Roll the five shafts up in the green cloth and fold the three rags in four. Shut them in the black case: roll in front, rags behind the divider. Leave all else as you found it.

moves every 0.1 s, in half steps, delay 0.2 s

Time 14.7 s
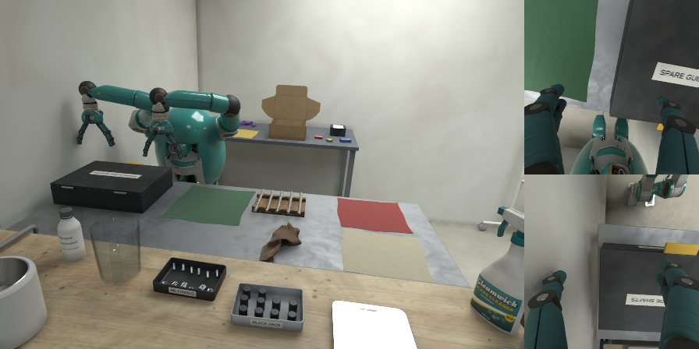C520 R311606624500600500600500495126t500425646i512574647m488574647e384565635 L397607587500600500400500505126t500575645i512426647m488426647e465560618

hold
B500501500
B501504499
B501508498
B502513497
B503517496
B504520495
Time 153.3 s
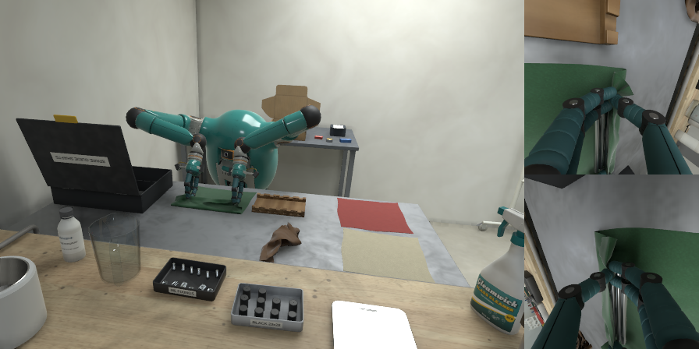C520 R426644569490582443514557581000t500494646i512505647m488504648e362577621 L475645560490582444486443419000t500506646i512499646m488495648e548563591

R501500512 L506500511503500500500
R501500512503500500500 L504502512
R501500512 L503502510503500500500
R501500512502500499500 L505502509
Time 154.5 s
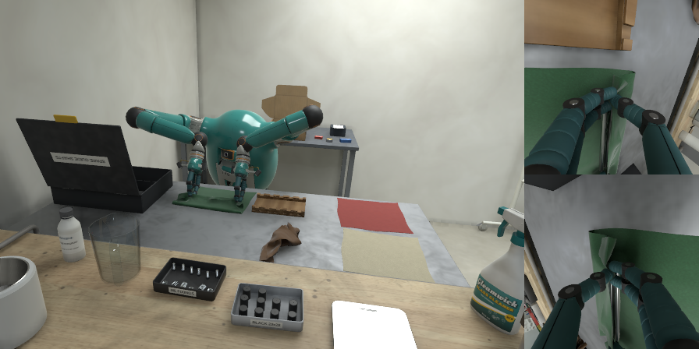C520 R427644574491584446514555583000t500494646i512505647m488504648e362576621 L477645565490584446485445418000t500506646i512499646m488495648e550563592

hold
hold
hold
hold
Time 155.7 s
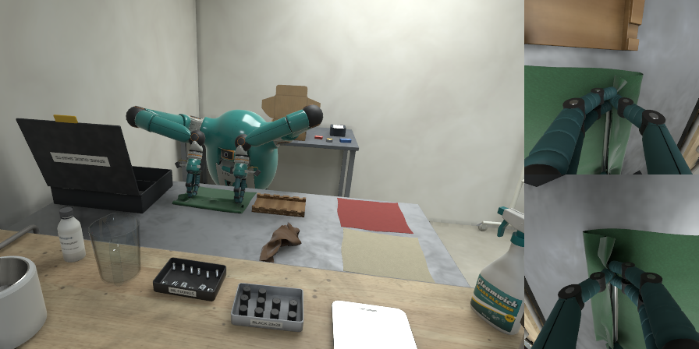C520 R427645574493592462516538591000t500494646i512505647m488504648e363576621 L477646565493592462484461409000t500506646i512499646m488495648e550563592

hold
hold
hold
R499500498502500499500t500518491i500486493m500485493 L500500500503500500500
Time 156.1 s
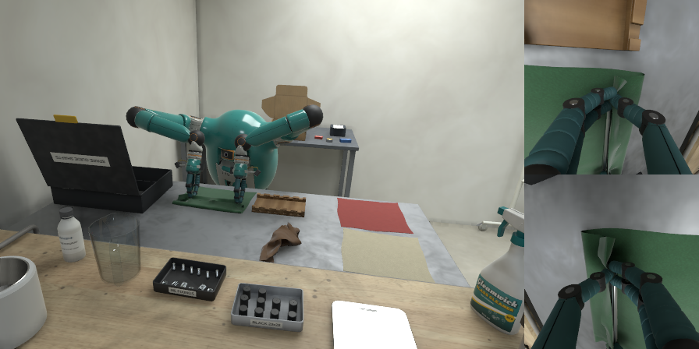C520 R427645574493593463516537591000t500494646i512505647m488504648e363576621 L477646565493593463484462409000t500506646i512499646m488495648e550563592

R500500500504500499500t500509494i500493495m500493495 L500500500504500499500t500499498i500497500m500502498
R500500500506500498500t500494498i500507498m500507498 L500500500506500498500t500510500i500486501m500491499
R500500500507500499500t500483499i500517499m500517499 L500500500507500499500t500517500i500484500m500483499
R500500500507500499500t500481501i500519501m500519500 L500500500507500499500t500516501i500481501m500483500
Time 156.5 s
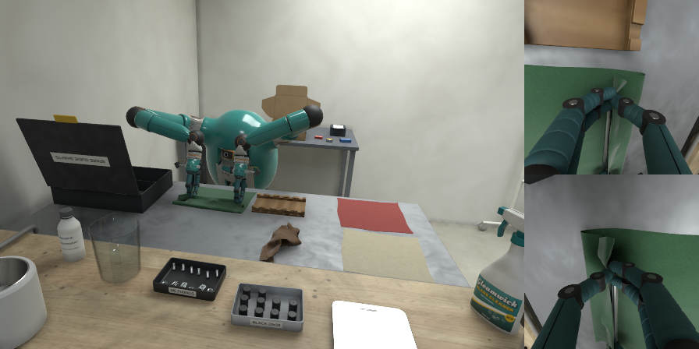C520 R427646574494594466516535592000t500493645i512506646m488505646e363576621 L477646565494594465484465408000t500508645i512496646m488494647e550563592

R500498500507500499500i500514501m500514501 L500498500507500499500t500510500
R500498500506500498500t500495500i500506500m500506500 L499498498507500499500m500495500
R500500500506500498500t500499500 L499500498507500499500i500497500
R500500500507500499500 L500500500506500498500
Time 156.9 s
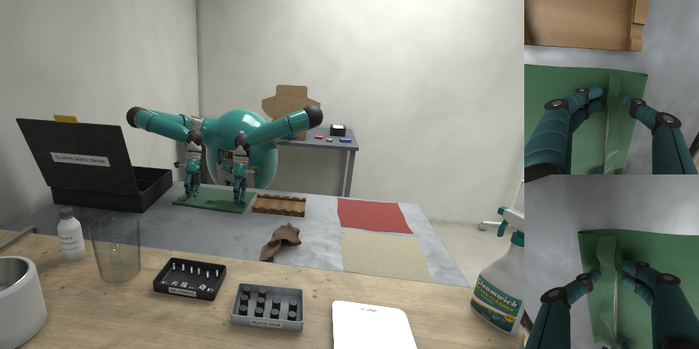C520 R427645574495595470516530594031t500475646i512523647m488523647e363576621 L477646565495595470484470406029t500524646i512478647m488477647e550563592

R502500499507500499500 L500500500506500498500
R502500499504500499500 L500500500506500498500
R500500500504500499500 L500500500504500499500
L500500500503500500500
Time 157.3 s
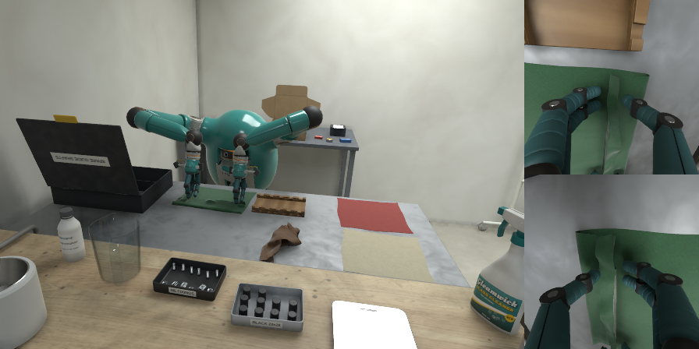C520 R427645574496597475517526595031t500476645i512523646m488523646e363577620 L477646565496597475483475405030t500524646i512477647m488477647e549564591

hold
hold
hold
hold
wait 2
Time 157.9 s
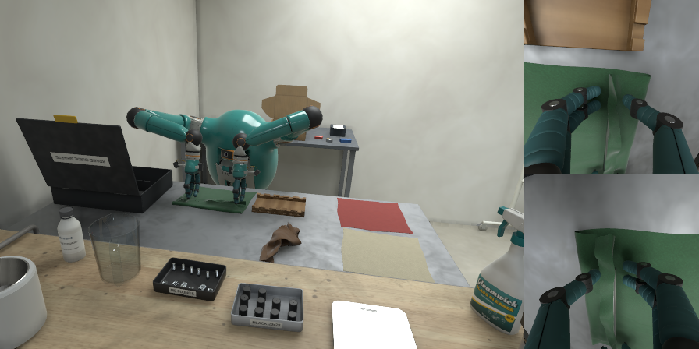C520 R427645574496597476517524596031t500476645i512523646m488523646e364577620 L477646565496597476483476404030t500524646i512477647m488477647e549564591

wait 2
R503500498503500500500 L490500500502500499500
R509500495504500499500 L481500502504500499500
R513498495504500499500 L476500501504500499500
R515498496504500499500 L473498501504500499500
R515498496504500499500e514494492 L473498501504500499500
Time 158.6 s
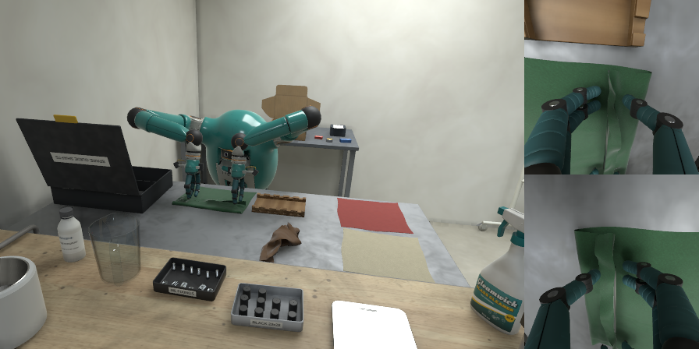C520 R429645573496597478517522596031t500476645i512523646m488523646e365577619 L474646565496597478483478404030t500524646i512477647m488477647e546564590

R513500495506500498500 L476498501506500501500
R509500495506500498500 L486500501506500501500
R504502499504500499500 L491502502506500498500
R502504503506500501500 L497504502506500498500
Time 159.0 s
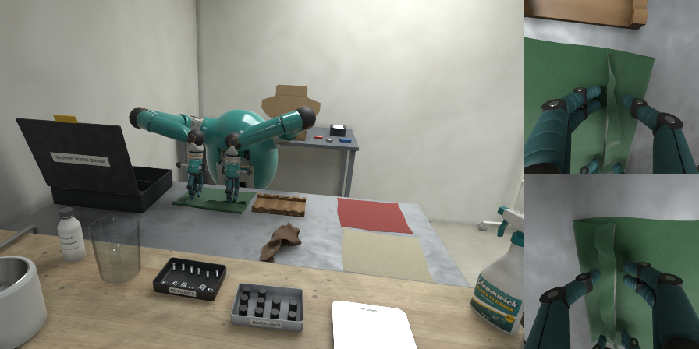C520 R431645572497598482517518597031t500476645i512523646m488523646e368576617 L469646566497598482483481403030t500524646i512477647m488477647e541565589

R501506507507500499500 L501506507507500499500
R502506509506500498500 L503504510
R500502510504500499500 L503502510504500499500
R501500512504500499500 L501500512504500499500
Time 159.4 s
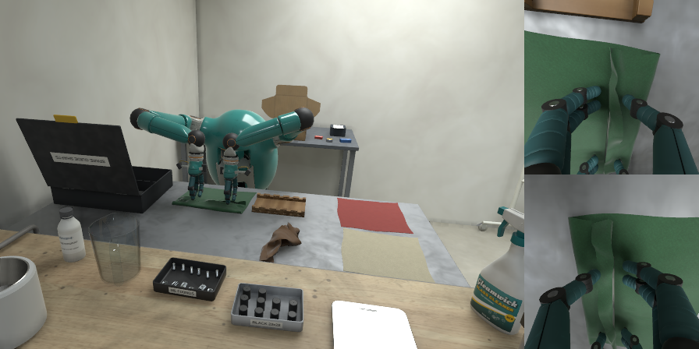C520 R432646574498599486517514598031t500476645i512523646m488523646e368577616 L469647567498599486483486402030t500524646i512477647m488477647e541566588

R503498513504500499500 L501500512506500498500
R503498513507500499500 L503500513507500499500
R501500512507500499500 L503500513506500501500
R501500512506500498500 L503500513506500498500e500494503
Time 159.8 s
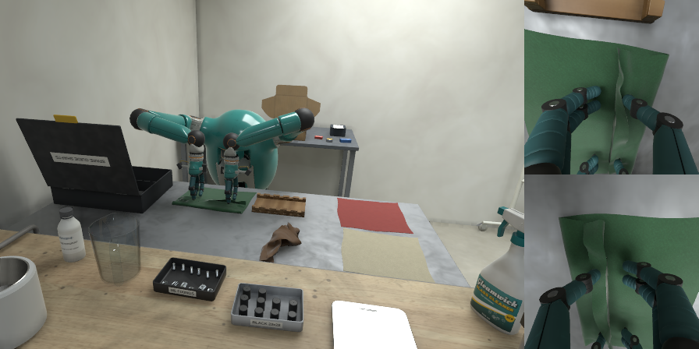C520 R432646576498599490517511598031t500476645i512523646m488523646e368577617 L469647570499599490483490402030t500524646i512477647m488477647e541566588

R503502513506500498500 L501502512506500498500
R501502512507500499500 L501502512507500499500
R503504510507500499500 L501504512507500499500
R503508510507500499500 L503508510507500499500
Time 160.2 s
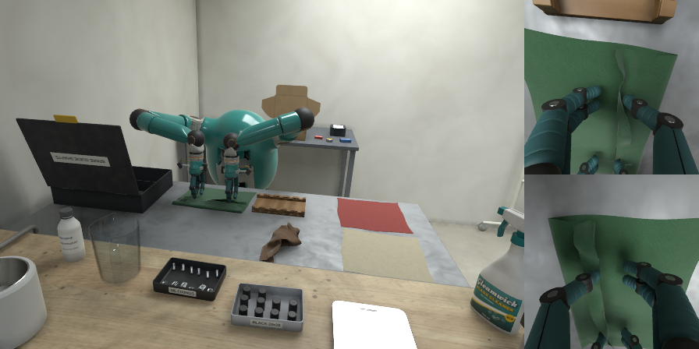C520 R433646579499600494517506598031t500476645i512523646m488523646e368578617 L470647572499600494483494402031t500524646i512477647m488477647e541566588

R500510510507500499500 L502510509507500499500
R500508510 L502508509504500499500
R501506512 L501504512502500499500
R502504516502500499500 L502502516
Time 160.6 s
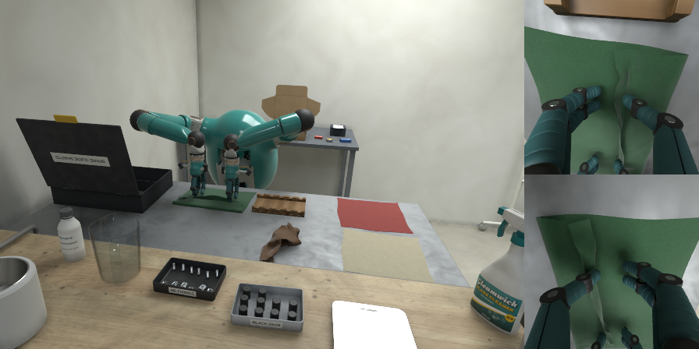C520 R433648581500600499517501599030t500476645i512523646m488523646e368579616 L470648575499600499483499401030t500524646i512477647m488477647e541567588

R502502516 L502500516
R502500516 L503500513
R503500513 L501500512
L501500507
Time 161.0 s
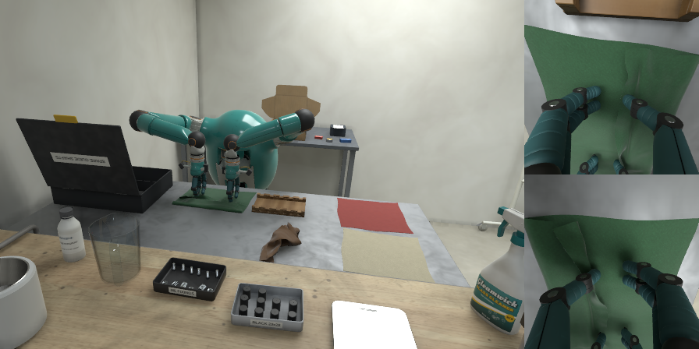C520 R434648584500600500517500598031t500476645i512523646m488523646e367579617 L471649578500600500483500401030t500524646i512477647m488477647e541566588

hold
hold
hold
hold
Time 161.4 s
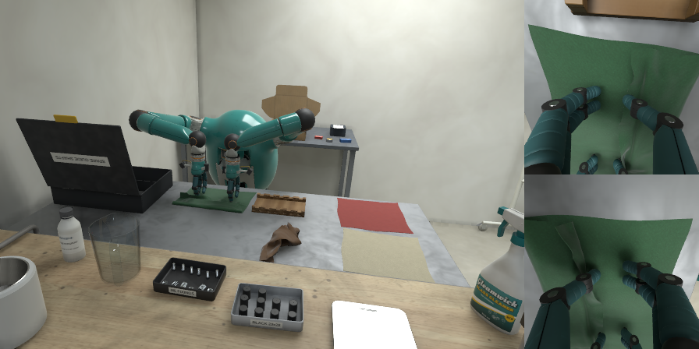C520 R434648586500600500517500599031t500476645i512523646m488523646e367579617 L471649579500600500483500401030t500524646i512477647m488477647e542566588

R496492508t500497500i500503500m500503500 L511494507t500503500i500497500m500497500
R492484519 L518486514
R488482524m500503500 L523482520m500497500
R488486527e485484517 L524484522
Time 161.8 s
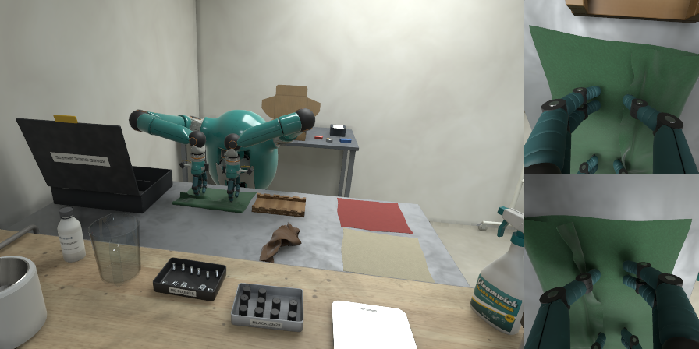C520 R434647587500600500517500599033t500474645i512525646m488524646e366578618 L472648580500600500483500401033t500526646i512476647m488476647e544565589

R490492533e485486517 L524490524
R494498541e487490515 L522498528
R496504546 L523504533
R497504548 L520504532
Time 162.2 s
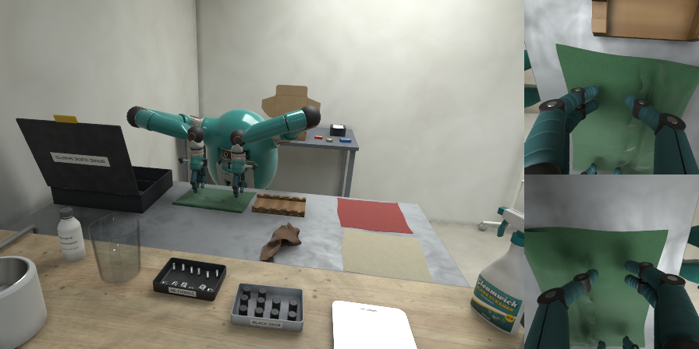C520 R431645593500600500517500599037t500473645i512526646m488526646e363575622 L477645585500600499483499401036t500527646i512474647m488474647e549563591

R499504547 L518506529
R500506538 L514508525e509494505
R500508523 L510508515
R500508510 L503508508
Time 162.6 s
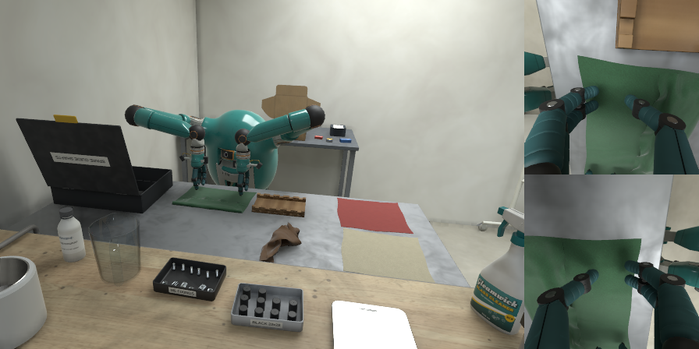C520 R431646603500600500517500599037t500473645i512526646m488526646e360575624 L482646592500600499483499401037t500527646i512474647m488474647e553563593

R500512503 L501512502
R500512500 L500512500
R500512500 L500512500
R500510500 L500510500
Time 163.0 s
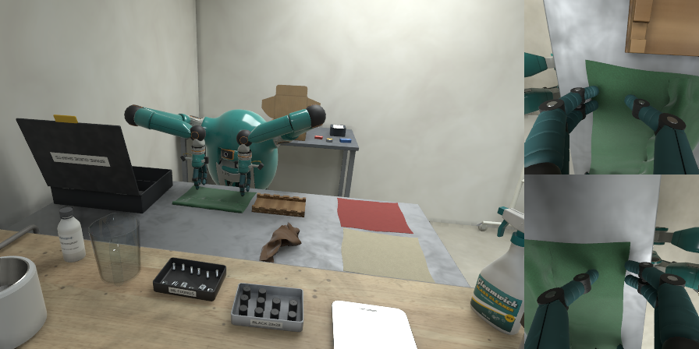C520 R431648606500600500517500599037t500473645i512526646m488526646e360575624 L482648593500600500483500401037t500527646i512474647m488474647e553563593

R500506500
Li500499500
hold
Rt500499500i500501501 Li500498500
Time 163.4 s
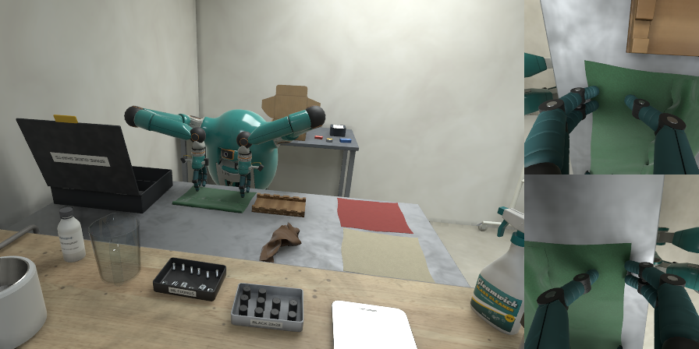C520 R431649606500600500517500599037t500473645i512526646m488526646e360576624 L482649593500600500483500401036t500527646i512474646m488474646e553564592

Rt500504500i500497501m500496500 Lt500495499i500503500m500504500
R499504498i500496500m500495500 Lt500494500i500504501
R499504496t500505500i500495500 L499504496m500504500
R499504493t500505500i500496500m500495500 L499504493t500495500i500504500m500504500
R499504493t500505500i500496500m500495500 L499504493t500495500i500505500m500504500
R498504494t500504500i500496500m500495500 L499504493t500495500m500504500
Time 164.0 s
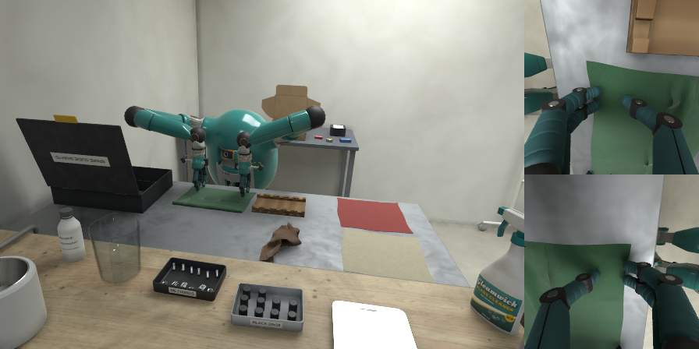C520 R431649605500600500517500598028t500477645i512522646m488522646e360576623 L482649593500600500483500401027t500522646i512478646m488478646e553564592

R498504494t500504500m500495500 L499504493t500495500i500504500m500504500
R498504494t500504500i500497501m500495500 L498504491t500495500i500504500m500504500
R498504491t500504500i500497501m500495500 L498504491t500495500
R498504491t500504500i500497500m500495500 L499504493t500496501i500503501m500503501
